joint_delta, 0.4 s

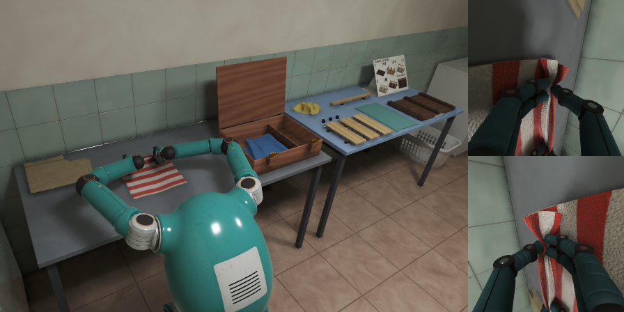R joints 121 50 -87 88 39 -64 -95, 754 -83 32, 82 -1 -58, -58 0 -82, 0, tips 0 -11 145, 12 6 146, -12 5 145. L joints 121 51 -89 90 -140 63 85, 750 85 28, 81 0 -59, 59 0 81, 1, tips 0 16 146, 12 -1 145, -12 -2 145. Torso joints 298. Base. Camera -794 521 1153, 67 -49 -55, -55 -83 8

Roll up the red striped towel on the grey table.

R493505498523467493527500t500527483i500480489m500480489 L492506500523465507527499t500473486i500517490m500517491
